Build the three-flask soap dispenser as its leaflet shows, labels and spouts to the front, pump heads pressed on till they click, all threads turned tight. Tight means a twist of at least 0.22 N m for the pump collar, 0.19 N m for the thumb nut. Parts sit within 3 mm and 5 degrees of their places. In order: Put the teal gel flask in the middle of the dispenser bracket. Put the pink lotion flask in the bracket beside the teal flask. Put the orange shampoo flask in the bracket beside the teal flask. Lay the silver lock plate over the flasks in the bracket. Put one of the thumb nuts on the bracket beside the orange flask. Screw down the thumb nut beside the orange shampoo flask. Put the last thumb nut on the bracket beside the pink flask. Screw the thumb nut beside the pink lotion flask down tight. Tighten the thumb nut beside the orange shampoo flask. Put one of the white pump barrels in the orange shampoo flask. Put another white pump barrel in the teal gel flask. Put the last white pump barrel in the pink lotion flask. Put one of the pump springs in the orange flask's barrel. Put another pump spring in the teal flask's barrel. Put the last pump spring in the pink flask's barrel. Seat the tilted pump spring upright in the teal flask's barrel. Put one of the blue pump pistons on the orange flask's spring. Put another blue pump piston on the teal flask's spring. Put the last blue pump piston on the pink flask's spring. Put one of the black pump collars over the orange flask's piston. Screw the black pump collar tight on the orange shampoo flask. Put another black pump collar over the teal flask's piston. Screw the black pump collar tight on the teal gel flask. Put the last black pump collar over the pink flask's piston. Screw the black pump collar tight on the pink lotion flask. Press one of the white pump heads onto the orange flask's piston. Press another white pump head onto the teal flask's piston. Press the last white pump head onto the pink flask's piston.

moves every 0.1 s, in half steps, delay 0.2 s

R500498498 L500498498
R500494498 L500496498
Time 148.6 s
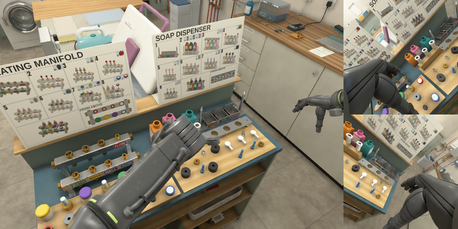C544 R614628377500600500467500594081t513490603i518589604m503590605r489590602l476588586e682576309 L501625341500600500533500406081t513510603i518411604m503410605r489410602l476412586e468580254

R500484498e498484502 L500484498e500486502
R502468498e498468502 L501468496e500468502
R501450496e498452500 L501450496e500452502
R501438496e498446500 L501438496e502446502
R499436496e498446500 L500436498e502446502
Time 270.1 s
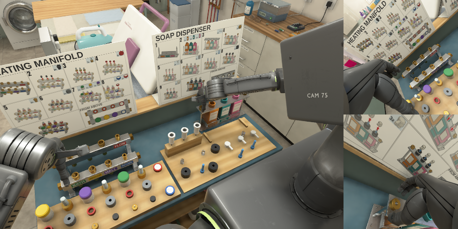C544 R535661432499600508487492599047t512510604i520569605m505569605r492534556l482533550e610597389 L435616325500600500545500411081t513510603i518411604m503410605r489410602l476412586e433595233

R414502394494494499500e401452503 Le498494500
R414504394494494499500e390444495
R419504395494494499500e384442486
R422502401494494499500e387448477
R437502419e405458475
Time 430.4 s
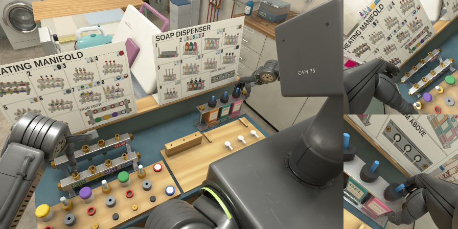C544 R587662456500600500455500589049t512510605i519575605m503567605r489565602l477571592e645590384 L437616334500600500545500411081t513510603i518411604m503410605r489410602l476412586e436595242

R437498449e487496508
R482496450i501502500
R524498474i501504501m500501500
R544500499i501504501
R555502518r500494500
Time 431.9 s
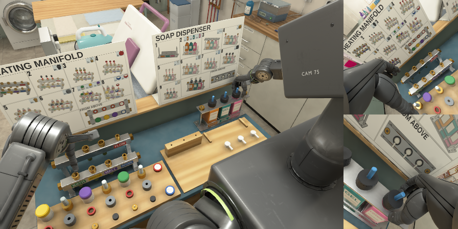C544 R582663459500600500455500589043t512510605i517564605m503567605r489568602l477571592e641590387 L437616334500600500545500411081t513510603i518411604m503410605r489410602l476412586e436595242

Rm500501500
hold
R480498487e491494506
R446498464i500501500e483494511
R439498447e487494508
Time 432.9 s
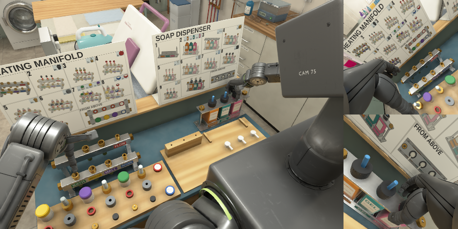C544 R574662450500600500455500589045t512510605i517568605m503568605r489572602l477571592e641589387 L437616334500600500545500411081t513510603i518411604m503410605r489410602l476412586e436595242

R565502524r499488500
R569502524m499492500r500487500
R544502523i499495500m499489500r500491500
R498500527i499489501m500490500r500501500
R449498512i499488501m500498500r500504500
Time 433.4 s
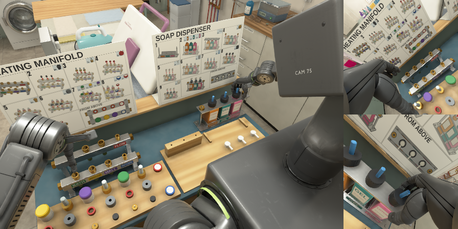C544 R584662454500600500454500589053t512510605i519578605m503574605r490567602l477571592e645590384 L436616334500600500545500411081t513510603i518411604m503410605r489410602l476412586e436596242

R414498481i500490500m500502500
R420498456e474494516
R459498446i500499500e500496500
R506498461i500504500e520496487
R536500486
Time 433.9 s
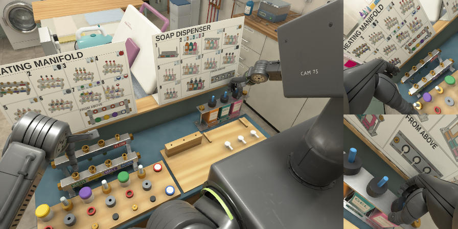C544 R575663454500600500455500589043t512510605i518564605m503568605r490568602l477571592e640590388 L437616335500600500545500411081t513510603i518411604m503410605r489410602l476412586e436595242

R550500510i500503500
R558502523r499492500
R565502526i500501500r499488500
R569502524m499492499r499487500
R544500523m499489499r499491500
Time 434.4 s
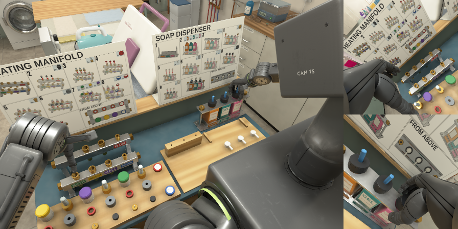C544 R580662453500600500454500589050t512510605i518569606m504576606r490575602l477571592e644589385 L436616334500600500545500411081t513510603i518411604m503410605r489410602l476412586e436595242

R498500527i498489500m500491499r499500500
R449498512i499488500m500499500r500503500
R414500481i499491500m500502500r500504500e454490530
R422498456i500494500
R459498446i500499500
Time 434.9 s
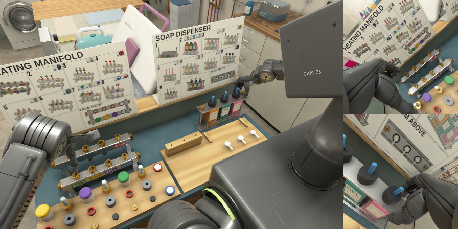C544 R584663457500600500455500589045t512510605i517569605m503566605r489566602l477571592e642590387 L438615334500600500545500411081t513510603i518411604m503410605r489410602l476412586e436595242

R506498461i500503500
R536498486i500504500
R550500510
R558502521r499491500
R565502526r499487500
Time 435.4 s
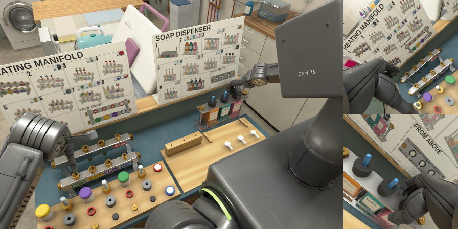C544 R575662450500600500455500589044t512510605i517566605m503568605r490576602l477571592e642589387 L437616334500600500545500411081t513510603i518411604m503410605r489410602l476412586e436595242

R569500524m499492500r500487500
R546500523i499496500m499489499r500491499
R500500526i499489500m499490499r500501500
R469500523i500488500m500498500r500504500
R466500517i500491500m500501501
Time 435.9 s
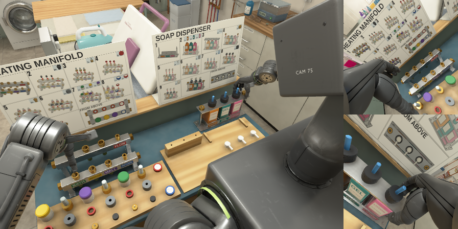C544 R586662455500600500455500589050t512510605i518576605m503569605r490564602l477571592e646590384 L437616334500600500545500411081t513510603i518411604m503410605r489410602l476412586e436596242

Ri500495500m500503500
Ri500501500m500502500
Ri500503500
Ri500504500
hold
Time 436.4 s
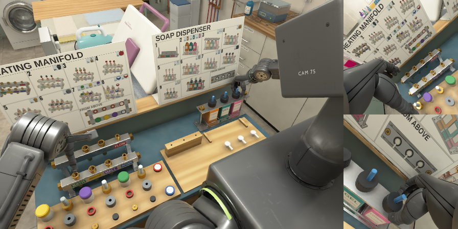C544 R582663459500600500455500589043t512510605i518564605m503568605r490568602l477571592e641590388 L437616334500600500545500411081t513510603i518411604m503410605r489410602l476412586e436595242

R495498495
R464498475
R438498453
R449498443
R484498450
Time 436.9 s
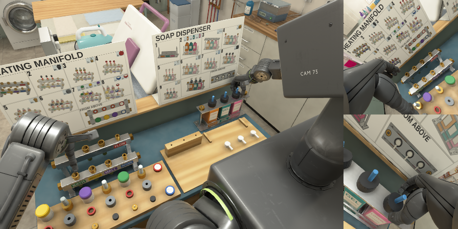C544 R580663458500600500455500589045t512510605i518568605m503568605r490568602l477571592e640590388 L437616334500600500545500411081t513510603i518411604m503410605r489410602l476412586e436595242

R522498474
R542500499
R553500516
R560502523r499491500
R569506528r498490500
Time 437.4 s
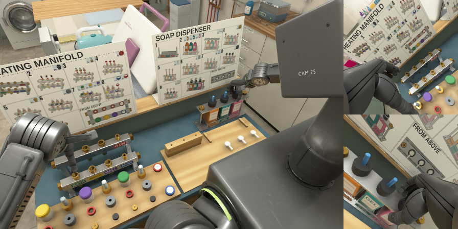C544 R576662450500600500454500589045t512510605i518568605m503568605r491576602l477571592e643590386 L437616334500600500545500411081t513510603i518411604m503410605r489410602l476412586e436595242

R567508530m498492499r498491500
R531510530m498488499r499495500
R484514527i497494500m499491499r500501500
R438512502i497493501m499498500r500503500
R416512471i497498501m500502500
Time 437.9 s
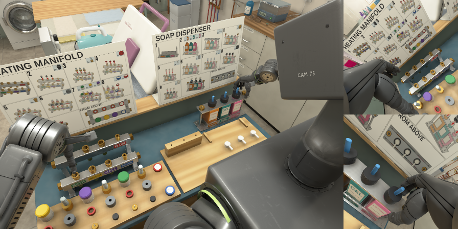C544 R585661456498600501454498589046t512510605i520570605m504567605r489565602l477571592e644590385 L437616334500600500545500411081t513510603i518411604m503410605r489410602l476412586e436595242

R437512449e485496508
R478500451i500502500
R522496470i501502500
R544498495
R555500516
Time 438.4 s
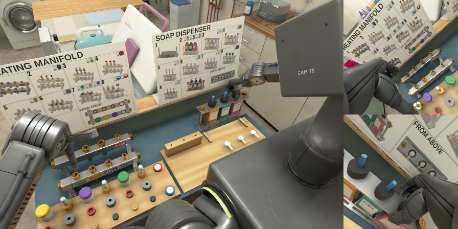C544 R574663451500600500455500589044t512510605i517566606m503568605r489569602l477571592e641590388 L437616335500600500545500411081t513510603i518411604m503410605r489410602l476412586e436595242

R561502525r499490500
R567504528r499489501
R566508530m496493500r499490501
R531512531m496490501r500495500
R489516530i497495500m498491500r500501500
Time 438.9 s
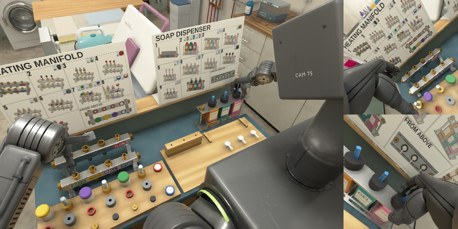C544 R581661453499600501453499588050t512510605i519570606m506576605r490570602l477571592e645590385 L436616334500600500545500411081t513510603i518411604m503410605r489410602l476412586e436595242

R469518519i497494500m500498500r500503500
R472520504i497499500m501501500r500503500
R483520497i499504501m501502500e485498508
Ri500505501e491496506
Ri501502500m500501500
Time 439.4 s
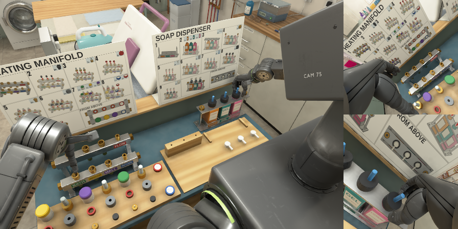C544 R582661458499600501455499589042t512510605i516563604m503566605r490567602l477571592e642591387 L437616334500600500545500411081t513510603i518411604m503410605r489410602l476412586e436595242

hold
hold
hold
hold
hold
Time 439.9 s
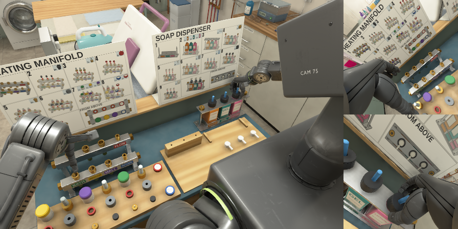C544 R581663457500600500455500589045t512510605i517568605m503568605r490568602l477571592e641590388 L437616334500600500545500411081t513510603i518411604m503410605r489410602l476412586e436595242

hold
Rt500505500i500495500m500495500r500495500l500496500
hold
R502500498t500505500i500495500m500495500r500495500
R502500498t500504500i500496500m500495500r500495500l500497500
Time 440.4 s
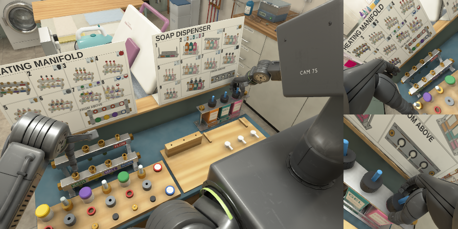C544 R580664457500600500455500589044t513511605i517567605m503567605r490567602l477570592e641590388 L437616334500600500545500411081t513510603i518411604m503410605r489410602l476412586e436595242

Rt500504500i500496500m500495500r500495500l500497500
Ri500498500m500499500r500495500l500495500
Rt501515497i500493499m500497499l500494500
R502500498500502500500t502525493i500488498m500494498
R502500498500508500500t503527491i500486496m500492497
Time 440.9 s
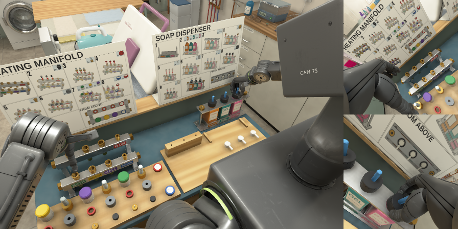C544 R580664457500600500455500589034t512515605i517562605m503562606r490559602l477564592e641590388 L437616334500600500545500411081t513510603i518411604m503410605r489410602l476412586e436595242

R500498498500518500500t503527491i499483496m501489497
R500498498500524500500r500497500l500497500
R502498500500526500500
R502498500500526500500r500498500
R502500498500526500500
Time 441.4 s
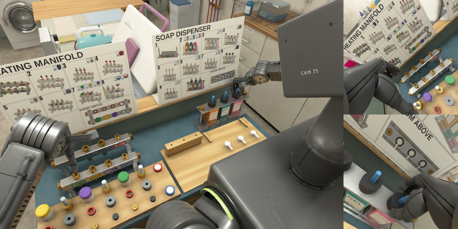C544 R580664457500600500464500593031t511518604i518562605m504562606r490556602l477558592e640591388 L437616334500600500545500411081t513510603i518411604m503410605r489410602l476412586e436595242

R504500497500528500500
R504500499500526500500t508527491m500488496
R504500499500522500500
R504498497500516500500t510527491
R504500497500512500500
